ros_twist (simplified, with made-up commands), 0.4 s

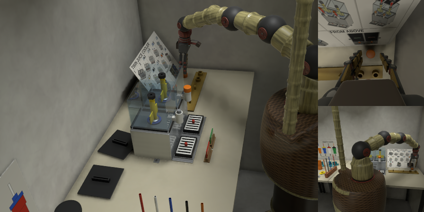R 885 -21 59, 6 4 -100, 63 -78 0, 61. Base. Camera -666 1104 1164, 70 -42 -58, -57 -82 -10

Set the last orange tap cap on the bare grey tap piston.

twist: {linear: {x: 0.000, y: 0.000, z: -0.006}, angular: {x: 0.00, y: 0.00, z: 0.00}}
gripper: {position: 0.061}
cmd_vel: {linear: {x: 0.000, y: 0.000}, angular: {z: 0.000}}
